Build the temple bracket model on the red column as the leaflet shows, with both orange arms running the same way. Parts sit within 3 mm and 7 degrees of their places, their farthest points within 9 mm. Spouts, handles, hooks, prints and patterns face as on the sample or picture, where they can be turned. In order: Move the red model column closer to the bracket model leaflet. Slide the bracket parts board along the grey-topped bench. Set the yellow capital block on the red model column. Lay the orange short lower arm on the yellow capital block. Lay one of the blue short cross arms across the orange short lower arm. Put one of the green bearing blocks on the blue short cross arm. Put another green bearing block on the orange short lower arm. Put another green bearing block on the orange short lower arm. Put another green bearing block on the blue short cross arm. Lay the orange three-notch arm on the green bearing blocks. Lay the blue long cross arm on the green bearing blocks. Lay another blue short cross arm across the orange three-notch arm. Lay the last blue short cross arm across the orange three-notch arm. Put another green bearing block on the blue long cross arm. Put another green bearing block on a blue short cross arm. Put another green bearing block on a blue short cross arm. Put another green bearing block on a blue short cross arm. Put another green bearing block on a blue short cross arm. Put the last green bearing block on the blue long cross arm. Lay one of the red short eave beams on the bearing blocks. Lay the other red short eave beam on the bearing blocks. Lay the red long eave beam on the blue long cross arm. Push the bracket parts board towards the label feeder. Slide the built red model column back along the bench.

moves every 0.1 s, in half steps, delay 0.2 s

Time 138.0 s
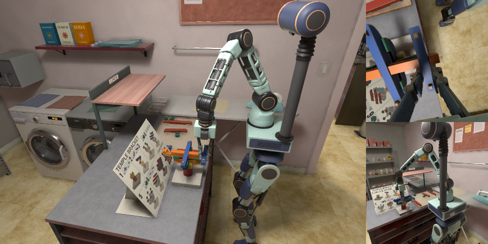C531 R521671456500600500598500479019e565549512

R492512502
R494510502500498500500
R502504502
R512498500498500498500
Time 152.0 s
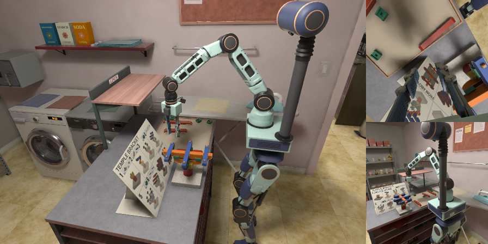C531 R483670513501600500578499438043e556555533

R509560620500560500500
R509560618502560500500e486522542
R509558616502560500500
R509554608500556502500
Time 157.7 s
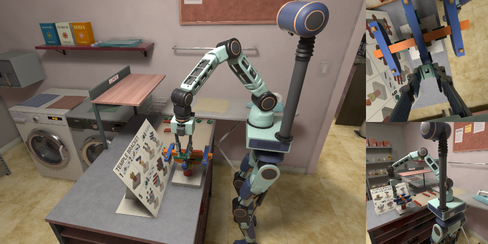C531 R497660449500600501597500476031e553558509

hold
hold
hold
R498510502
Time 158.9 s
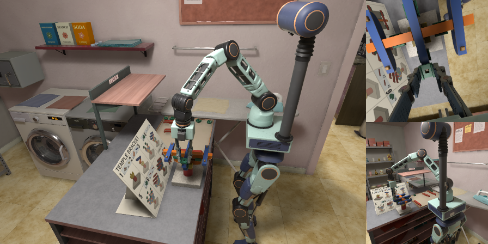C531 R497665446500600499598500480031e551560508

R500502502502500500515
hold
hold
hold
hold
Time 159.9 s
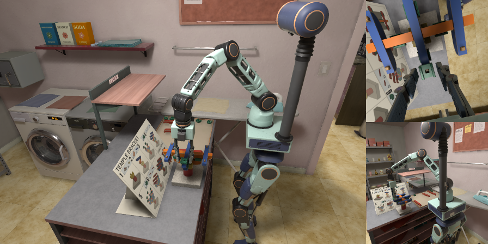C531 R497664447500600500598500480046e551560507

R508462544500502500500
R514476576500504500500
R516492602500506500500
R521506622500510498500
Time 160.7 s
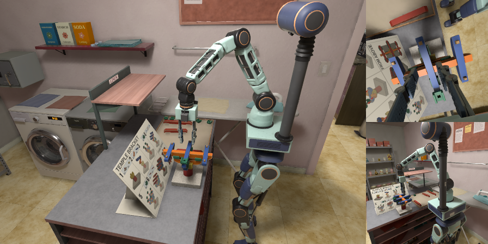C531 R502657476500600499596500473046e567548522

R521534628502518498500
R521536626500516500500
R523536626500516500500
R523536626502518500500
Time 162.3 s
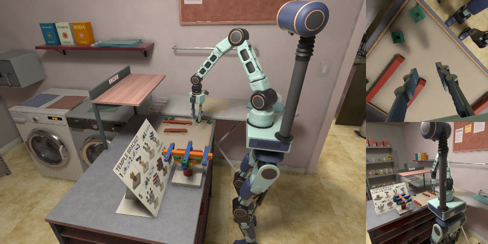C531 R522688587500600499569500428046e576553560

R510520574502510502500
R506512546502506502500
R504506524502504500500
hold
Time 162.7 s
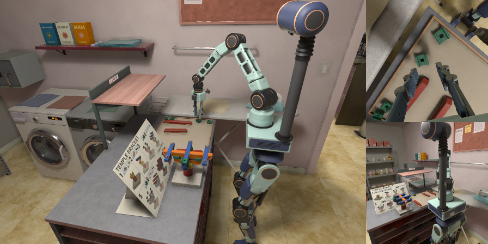C531 R526694607500600499561499421046e576561572

R500500500
hold
hold
R502510498500496500500
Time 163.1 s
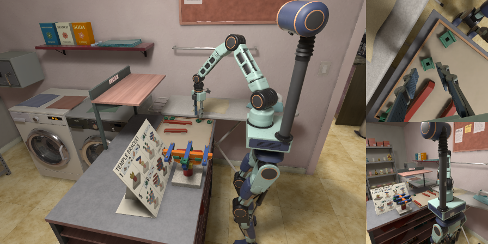C531 R527695611500600500559500419046e576562573

R502520498
R502534498500496500500
R502542498
R500538498
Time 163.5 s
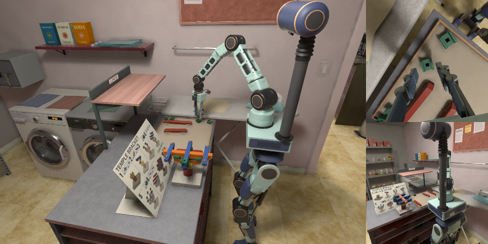C531 R527697611500600500561500421046e575563574

R500530500
R500518502
R500510500
R500504500
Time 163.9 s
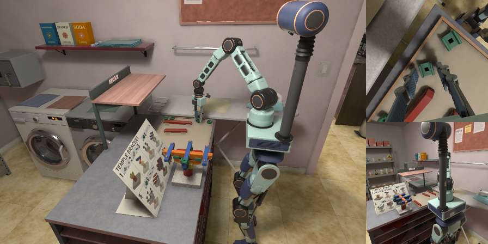C531 R527705611500600500562500421046e572567577

hold
hold
hold
R500500500500500500476
hold
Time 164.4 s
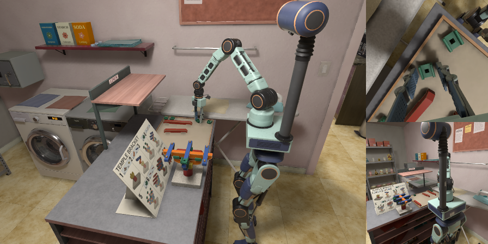C531 R527706611500600500562500421046e572567578

hold
hold
hold
hold
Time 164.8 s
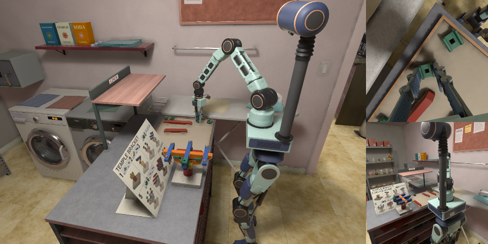C531 R527706611500600500562500421031e572567578

R500492500
R500482500
R496462494
R488442486
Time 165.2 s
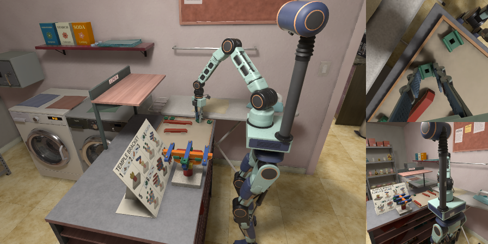C531 R527706611500600500562500421031e572567577

R470426468500498500500
R448424444500494500500
R430434426500492498500
R420446416498490498500
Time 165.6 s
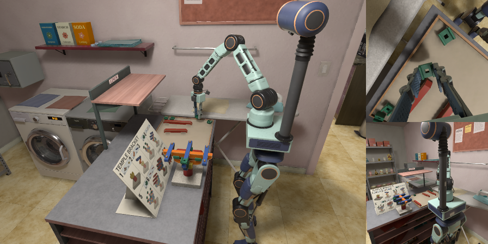C531 R524694608500600500562501421031e574561572

R416458410498488500500
R418464404500486502500
R426466396500486500500
R441466390500484500500
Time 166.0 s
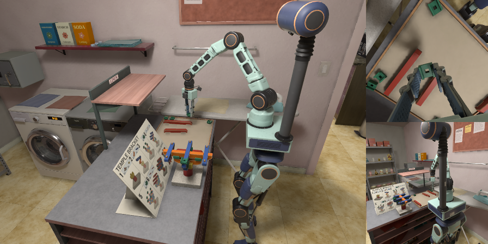C531 R508682590500600500568500426031e570556561

R459466384498484500500
R479466376498484500500
R499468374500484500500
R517468376500486500500
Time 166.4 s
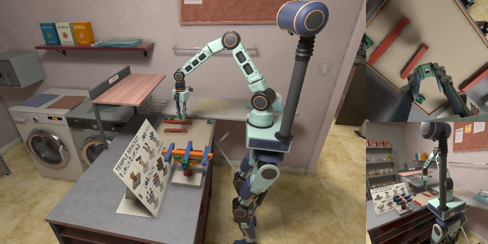C531 R494674567500600501576500435031e565554551

R533470378498486500500
R545474382498484500500
R551476382498484500500
R555476384498484498500
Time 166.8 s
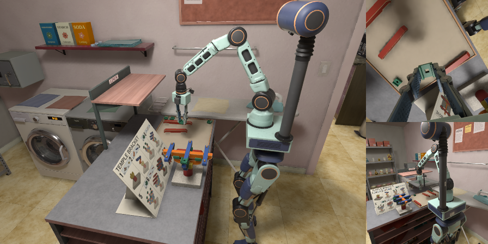C531 R497667540500600501583501444031e570548539

R555480386500486498500
R551484384500486498500
R547486378498484498500
R541488376498484498500
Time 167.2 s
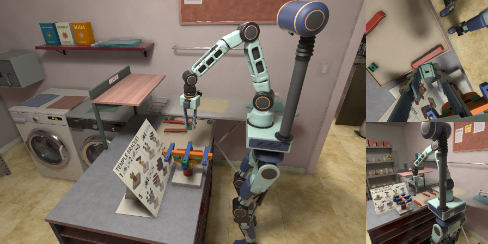C531 R507663517499600501588501453031e580542529

R533492376498484498500
R527496372498484498500
R521500372498486500500
R515502374498486500500
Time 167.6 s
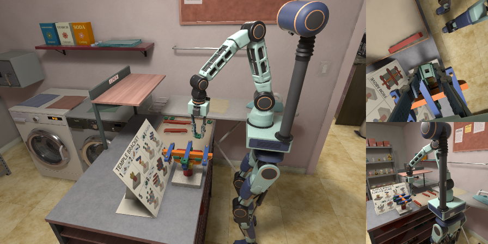C531 R518660487500600501593501464031e582541522

R511504382498486500500e446524472
R506506402498488500500
R502506428498492500500
R500504452498494500500
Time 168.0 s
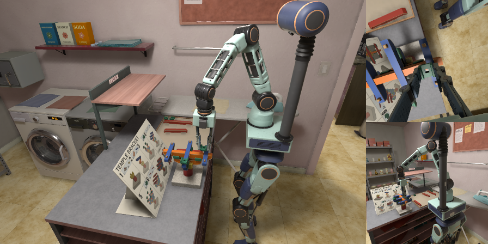C531 R521660460500600501597500475031e572545515

R498502474
hold
R500500500
hold
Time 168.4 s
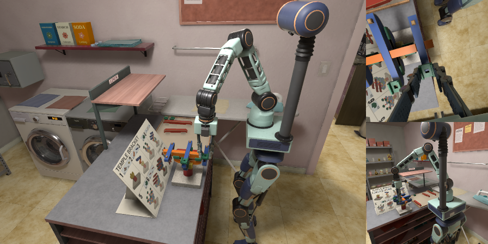C531 R522661448500600501598500480031e566549511

hold
R498508502
R496516502
R498516500
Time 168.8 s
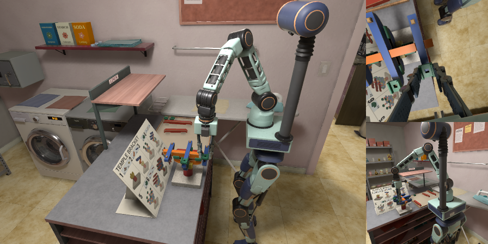C531 R521661448500600500598500480031e566549511

R500512500
R500510500
R500508500
R500504500500502500500
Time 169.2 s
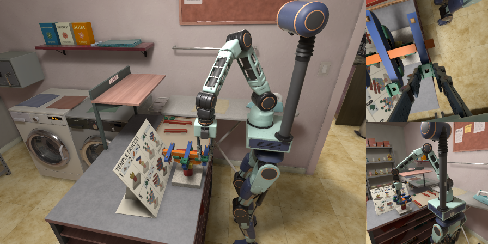C531 R521664448500600501598500480031e565549510

hold
hold
R500500500500500500515
hold
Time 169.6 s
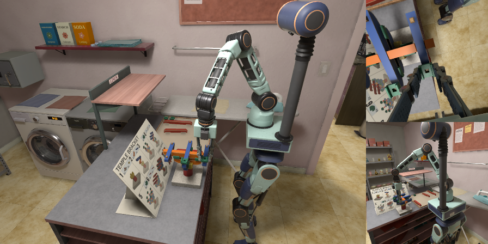C531 R521665448500600500598500479031e564550510

hold
hold
hold
R500498500
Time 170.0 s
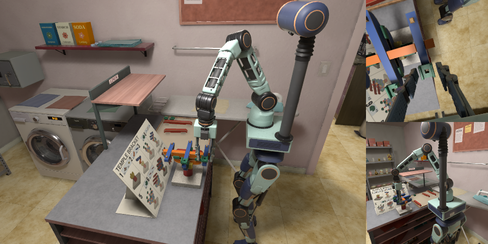C531 R521665448500600501598500479046e564550510

R500496500
R500486500
R500474502
R498458508
R496448522
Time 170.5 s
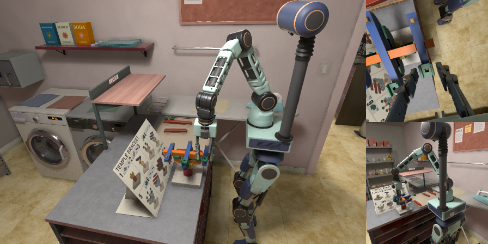C531 R521663448500600500598500479046e565549510

R490458550
R484476580500502500500
R481502606500504500500
R477520618500504500500
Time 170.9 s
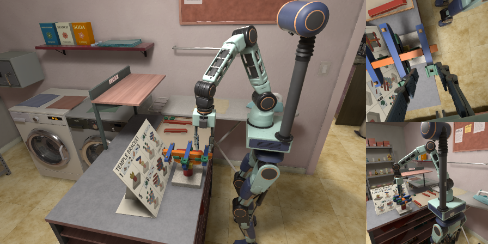C531 R520654454500600500598500479046e571546514

R477532624500506498500
R479538626502508500500
R487540628502510500500
R497540628502508500500
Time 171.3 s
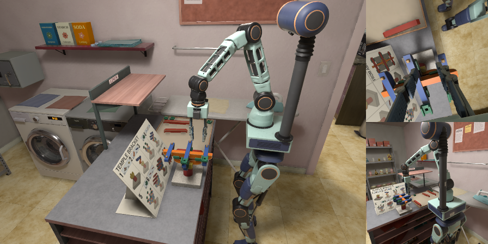C531 R515658482500600499597500474046e578543522

R507540626502508500500
R517540624502508500500
R527540622502508500500
R535540624502510500500
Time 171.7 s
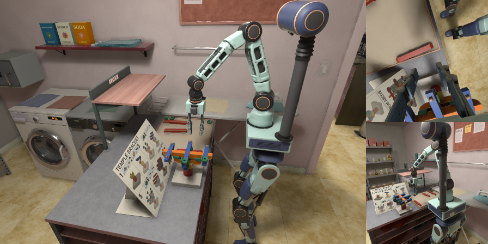C531 R515666506500600500595499469046e581542528

R543538622502510502500
R549534618502508502500
R553534616502508500500
R553534616502508498500
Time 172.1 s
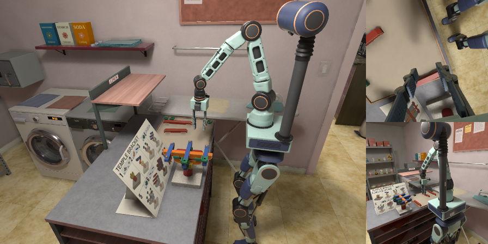C531 R523676536500600500593500462046e584542534

R553536618502508500500
R549536618502508500500e504514558
R545534622502508500500
R539534622502508500500
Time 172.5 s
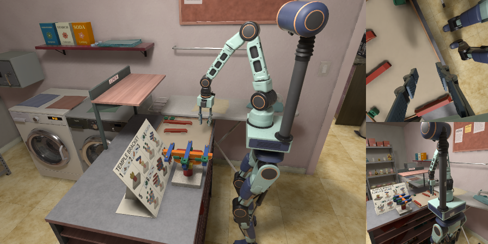C531 R535683561500600500590500457046e586543542

R535534620502510500500
R533532618502510500500
R527528608502508500500
R518524588
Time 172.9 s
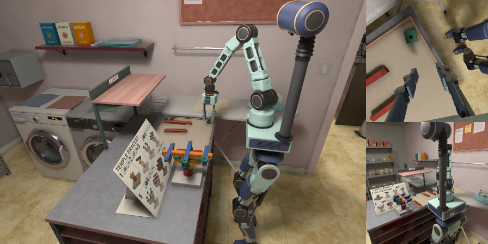C531 R543690584500600499587500451046e586548557

R510516558502504500500
R504508536
R500504518
hold
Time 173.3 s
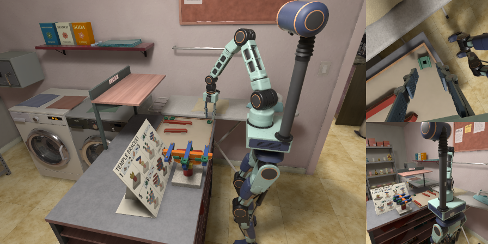C531 R548696603500600499585500448046e587554569

hold
hold
R500506498
R500514500
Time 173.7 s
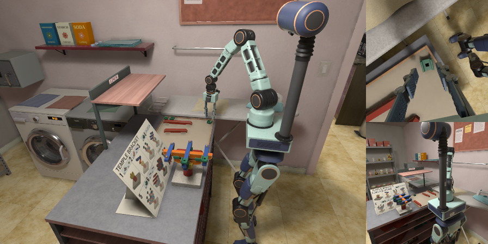C531 R548696605500600500585500447046e587555570

R500524500
R500528500
R500526500
R500522500
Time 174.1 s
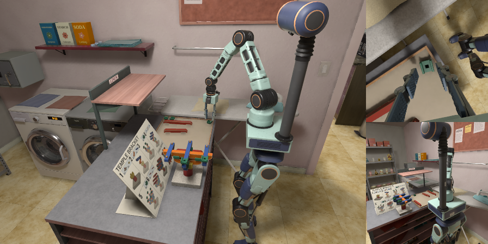C531 R548700605500600500585500447046e586556572

R500514500
R500508500
hold
hold
